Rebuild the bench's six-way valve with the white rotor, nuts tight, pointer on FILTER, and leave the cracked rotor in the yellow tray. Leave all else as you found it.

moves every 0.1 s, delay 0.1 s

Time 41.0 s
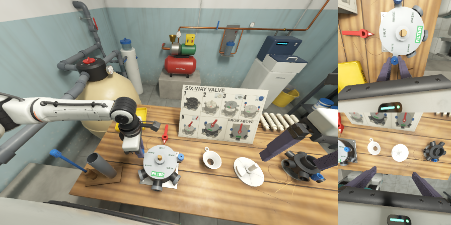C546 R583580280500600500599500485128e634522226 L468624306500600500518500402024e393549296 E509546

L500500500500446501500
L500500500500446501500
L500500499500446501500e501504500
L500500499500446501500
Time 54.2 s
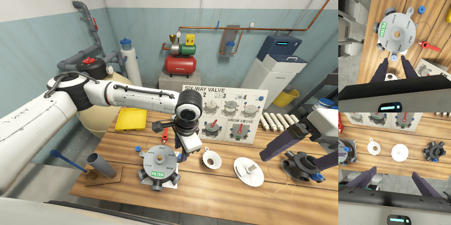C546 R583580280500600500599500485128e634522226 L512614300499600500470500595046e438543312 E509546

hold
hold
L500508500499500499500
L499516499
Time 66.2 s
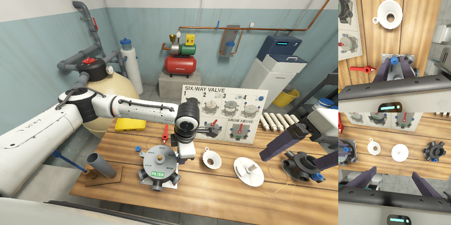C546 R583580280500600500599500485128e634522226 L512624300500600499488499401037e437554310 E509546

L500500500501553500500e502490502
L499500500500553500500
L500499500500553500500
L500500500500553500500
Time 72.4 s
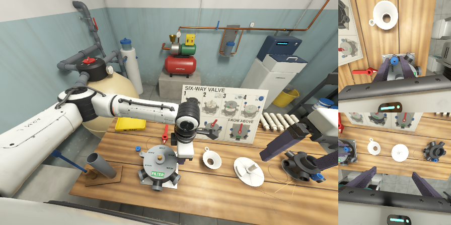C546 R583580280500600500599500485128e634522226 L512623300500600499488499401037e437553310 E509546

L500500500500554500500
L500500500500554500500
L500500500500553500500
L500500500500553500500e499490502
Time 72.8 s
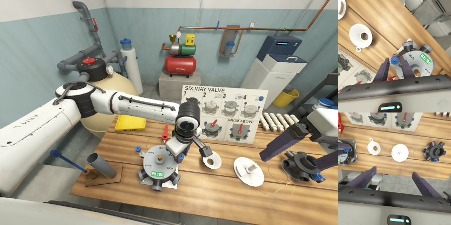C546 R583580280500600500599500485128e634522226 L512624300500600500414500448037e438549311 E509546

L500500500500553500500
L500500500500553500500
L500499500500553499500
L500500500500553499500
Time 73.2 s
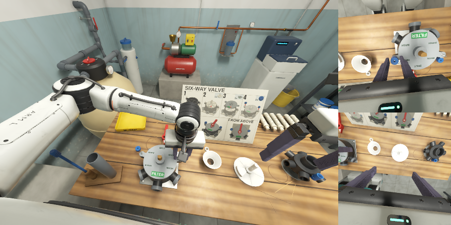C546 R583580280500600500599500485128e634522226 L512623300500600500403500525037e438546311 E509546

L500500500500553500500
L500500500500554500500
L500500500500550500477e501491501
L500500500500533500500
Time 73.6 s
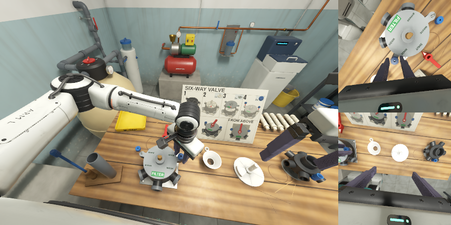C546 R583580280500600500599500485128e634522226 L512623300500600500451501587037e438544311 E509546

L501500500500514500500
L500500500500504500500
hold
hold
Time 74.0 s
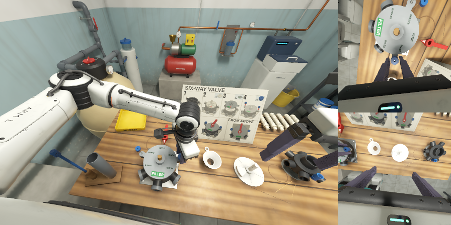C546 R583580280500600500599500485128e634522226 L512623300500600500471500596026e438543312 E509546

hold
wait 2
L500500500500479500500
L500500500500457500500
L500500500500450500500
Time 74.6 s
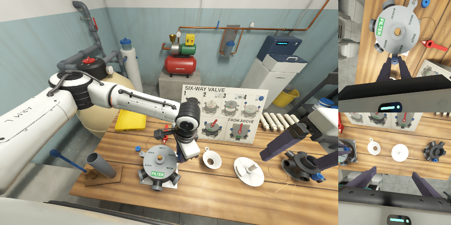C546 R583580280500600500599500485128e633522226 L512623300500600500451500587025e438544311 E509546

L500500500500450500500
L500500500500449500500
L500500500500449500500
L500500500500449500500e498502500
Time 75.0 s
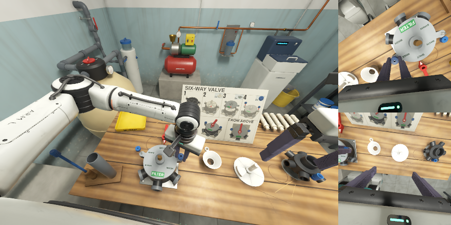C546 R583580280500600500599500485128e634522226 L512623300500600500408500538025e438546311 E509546

L500500500500450500500
L500500500499450500500
L500500500499449500500
L500500500500449500500
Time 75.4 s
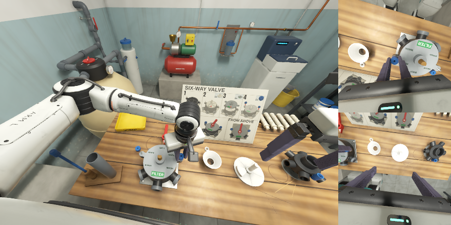C546 R583579280500600500599500485128e633522226 L512623300500600500407500464025e437548311 E509546

L500500500500449500500
L500500500500449500500e500504499
L500500500500450500500
L500500500499450500500
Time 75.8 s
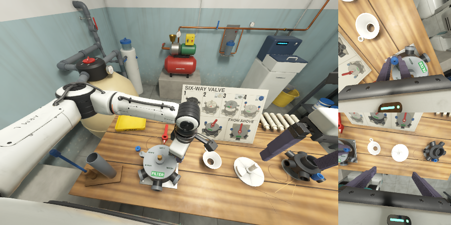C546 R583580280500600500599500485128e634522226 L512623300501600500467500406025e437552310 E509546

L500500500499449500500
L500499500500449500500
L500499500500449500500
L500499500499449500500e500507498
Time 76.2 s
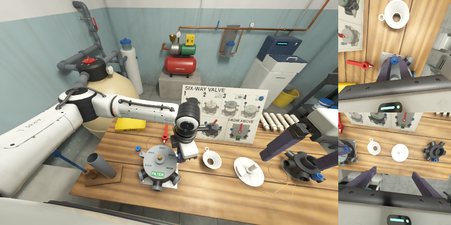C546 R583580280500600500599500485128e634522226 L512623300500600500532500405025e437555310 E509546

L500499500499450500500
L500499500500450500500
L500499500500449500500
L500499500500449500500e500507498
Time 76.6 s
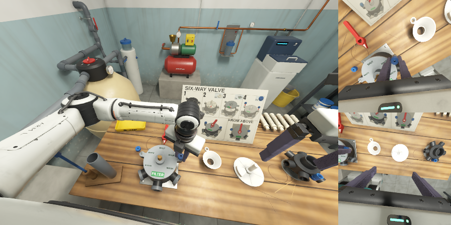C546 R583580280500600500599500485128e634522226 L512623300500600500593500463025e437560308 E509546

L500500500500453500500
L500499500500471500500
hold
hold
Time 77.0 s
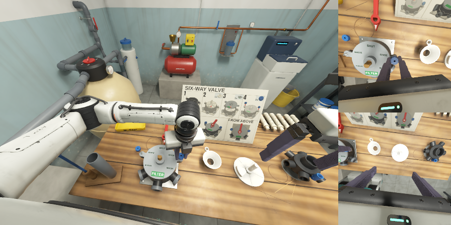C546 R583580280500600500599500485128e634522226 L512622300501600500599500517025e437561308 E509546

L500500500500500500500
hold
L500498500
L500488500
L501479501500501500500
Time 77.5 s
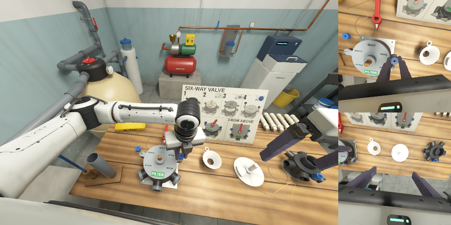C546 R583580280500600500599500485128e634522226 L512622300501600500599500517025e437561308 E509546

L505480505500509500500
L509486511500518500500
L513496517500528501500
L516505520500537500500
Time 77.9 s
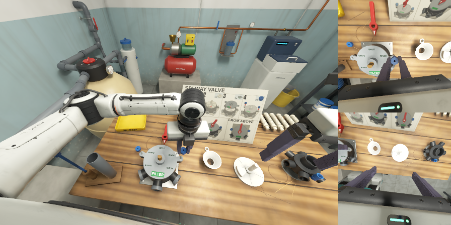C546 R583580280500600500599500485128e634522226 L515614304501600500600499498025e439557309 E509546

L516511520500541500500
L515515519501539499500e512496500
L513524517501531499500e511500499
L511534514501521499500
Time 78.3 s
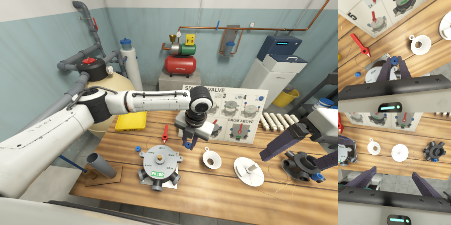C546 R583580280500600500599500485128e634522226 L522622313500600499580500440025e447555309 E509546

L506541508501510499500
L503542502
L500534500
L500523500500500500500
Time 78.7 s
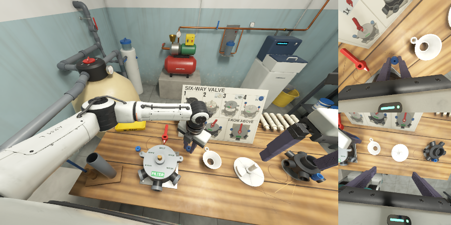C546 R583580280500600500599500485128e634522226 L524638315500600500574500433025e449563307 E509546

L500517500
L500513499500500500521
L500508499
L500504500
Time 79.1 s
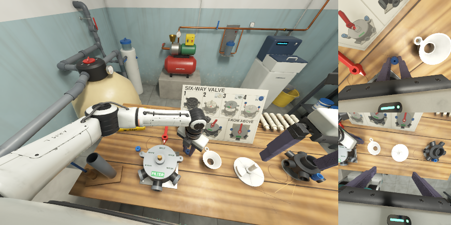C546 R583580280500600500599500485128e634522226 L523644315500600499574500433025e450565305 E509546

hold
L500500500
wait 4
L500488500
L499475500
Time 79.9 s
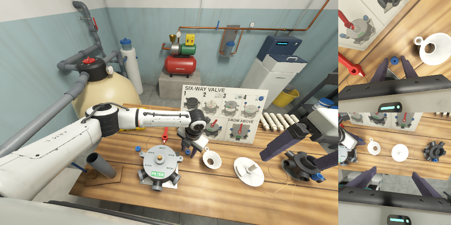C546 R583580280500600500599500485128e634522226 L523644315500600500574500433046e449565306 E509546

L494463498
L489459495500499500496e486480508
L485465493500494500500e484482507
L483475491499489500500
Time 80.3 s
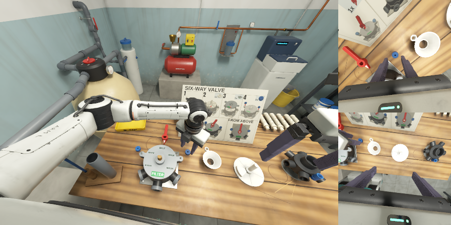C546 R583580280500600500599500485128e634522226 L521630314501600500575500433046e446559308 E509546

L478480489499485501500
L473481487499484501500
L469481485500484500500
L468480484500483500500
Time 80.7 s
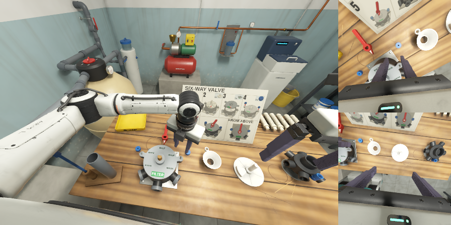C546 R583580280500600500599500485128e634522226 L512620309501600500587500450042e436556309 E509546

L467480484499483501500
L468481485499483501500
L471484486499484501500
L476488488499485501500
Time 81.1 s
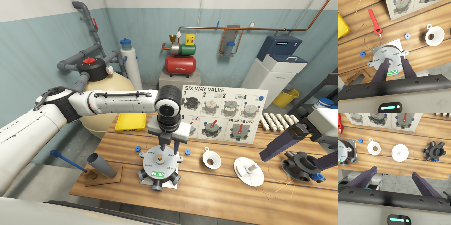C546 R583580280500600500599500485128e634522226 L496610302501600501597499476042e420554308 E509546

L483499491499490500500
L489509494
L494509497
hold
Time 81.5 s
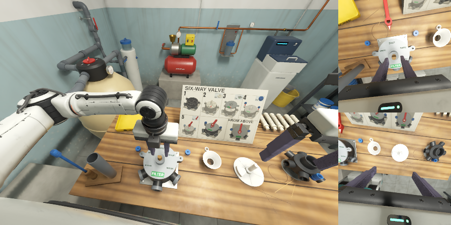C546 R583580280500600500599500485128e634522226 L489611298501600500599499488042e415555306 E509546

hold
hold
L501511500500500501500
L501522500
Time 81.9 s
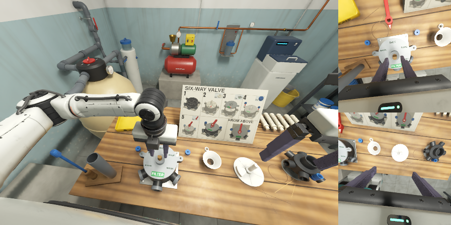C546 R583580280500600500599500485128e634522226 L489613298500600500599500488042e415556306 E509546

L500522500
L499515500500500500460e499504498
L500508500500500500460e499500500
L500503501500500500460
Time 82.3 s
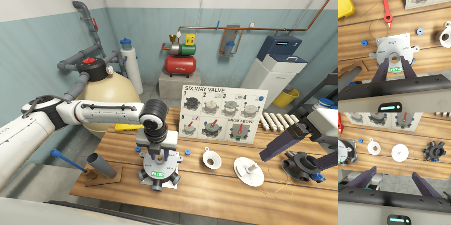C546 R583580280500600500599500485128e634522226 L489620298500600500599500488039e415558305 E509546

L501501501500500500472
hold
L500500500
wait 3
L500488500
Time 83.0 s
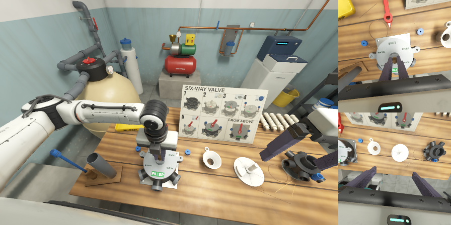C546 R583580280500600500599500485128e634522226 L489620298500600500599500488017e415558305 E509546

L500476500
L501470500
L501468500
L499467501e501479505
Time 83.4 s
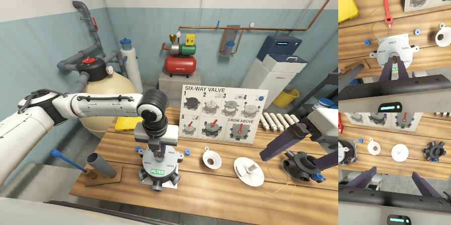C546 R583580280500600500599500485128e634522226 L489610298500600499599500488017e415554306 E509546

L497469504e497472504
L491478515e488476500
L483488527e480487495
L476497537e474496491
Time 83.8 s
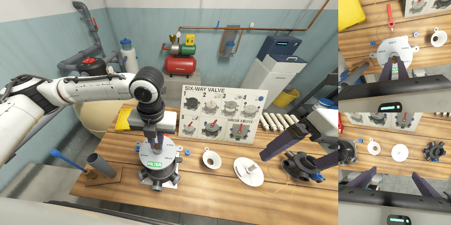C546 R583580280500600500599500485128e633522226 L486600303500600499599500488017e414545307 E509546

L472502543e474500489
L470505545e476501489
L470505546e482500491
L470505546e486497493
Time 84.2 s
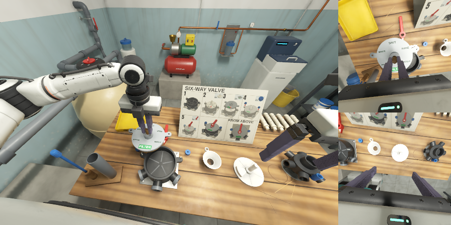C546 R583580280500600500599500485128e634522225 L473601324500600499599500488017e402544302 E509546

L470504545
L470504545
L470504546
L471505546
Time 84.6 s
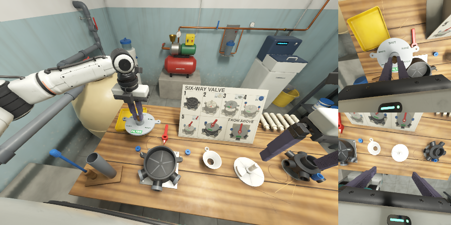C546 R583580280500600500599500485128e634522226 L461603341500600499599500488017e399543300 E509546

L471505546
L471504546
L471505546
L474514542
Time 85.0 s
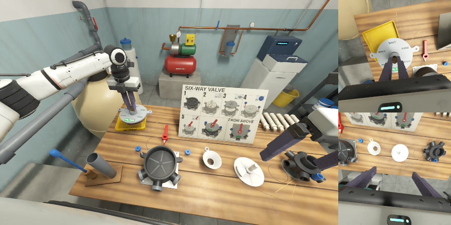C546 R583580280500600500599500485128e634522225 L448606361500600498599500488017e401544302 E509546

L478523535
L487527521
L496524509
L500514502
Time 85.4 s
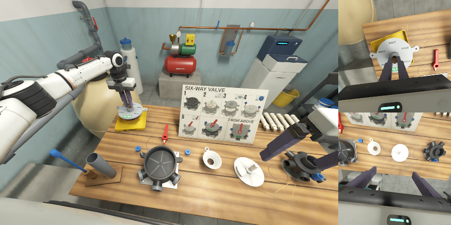C546 R583580280500600500599500485128e634522225 L439616373500600499599500488017e409546305 E509546

hold
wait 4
L501498500
hold
hold
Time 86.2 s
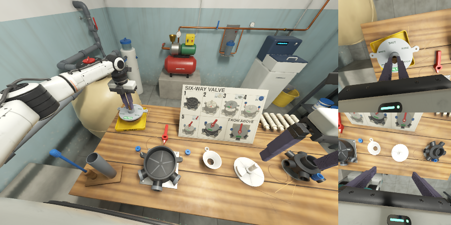C546 R583580280500600500599500485128e634522225 L440618374499600500599501488017e410548305 E509546

hold
L496506497
L492513496
L493517497
L498517499
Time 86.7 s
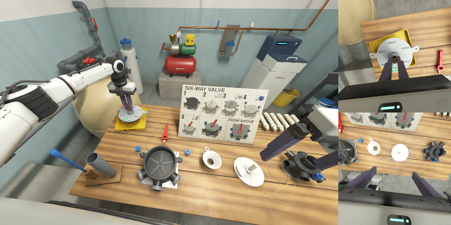C546 R583580280500600500599500485128e634522226 L438622373499600500599500488017e408550304 E509546

L501514500
L501511500500500500540
L499506500500500500540
L499501500500500500540
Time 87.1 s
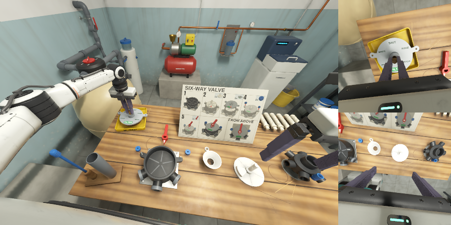C546 R583580280500600500599500485128e634522225 L437628372500600499599500488017e409553304 E509546

L500499500500500500540
L500500499500500500532
hold
L500501500
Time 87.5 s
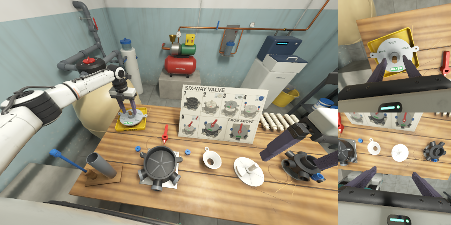C546 R583580280500600500599500485128e634522226 L437629373500600500599500488066e409553304 E509546

hold
hold
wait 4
L499500500
hold
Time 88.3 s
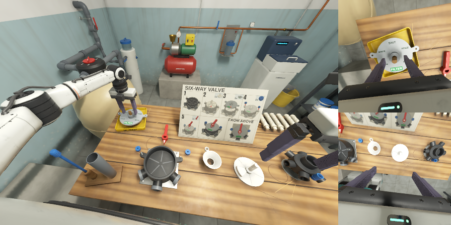C546 R583580280500600500599500485128e634522226 L437629373500600500599500488066e409553304 E509546

hold
hold
R504511505500500500460
R508524510500500500460
R512535515500500500460
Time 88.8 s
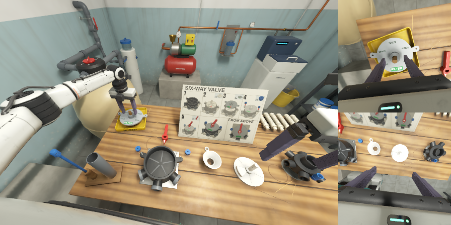C546 R583581281500600500599500485128e634522226 L437629373500600500599500488066e409553304 E509546

R515542518500500500460
R515545519500500500460
R514546519501500500460
R512547515501500500477
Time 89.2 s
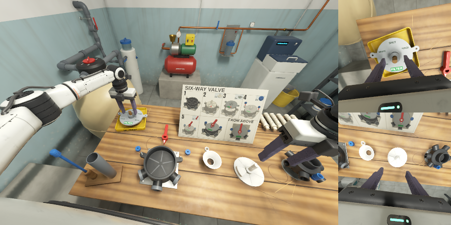C546 R589599288500600499599500485069e634527229 L437629373500600500599500488066e409553304 E509546

R509546511e499507510
R505538506e499504508
R501527503
R500513501
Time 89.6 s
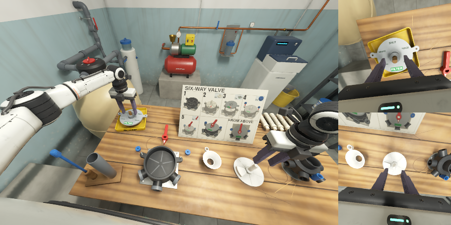C546 R593620293500600499599500485046e633531234 L437629373500600500599500488066e409553304 E509546

R500504500
R500500500
hold
R500501500
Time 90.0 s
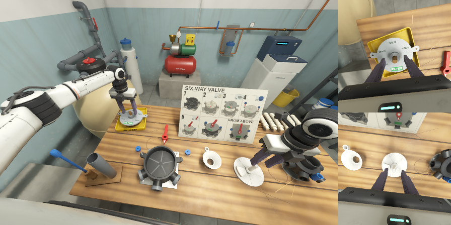C546 R593622293500600500599500485046e633531234 L437629373500600500599500488066e409553304 E509546

R499511500
R499522500
R500526500501500499500
R500525500
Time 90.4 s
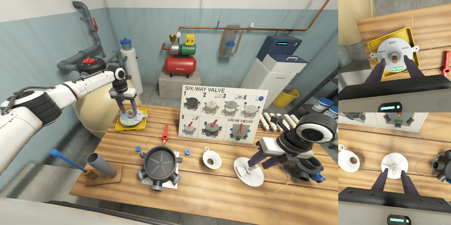C546 R593628293500600500599500485046e633532236 L437629373500600500599500488066e409553304 E509546

R500520500500500500500
R500514500500500500460
R500507500500500500460
R500503500500500500460
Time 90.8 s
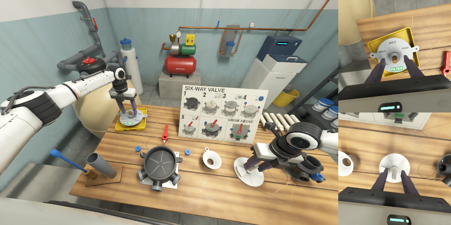C546 R593636293500600500599499484038e632535239 L437629373500600500599500488066e409553304 E509546

R500500501500500500462
hold
hold
hold
hold
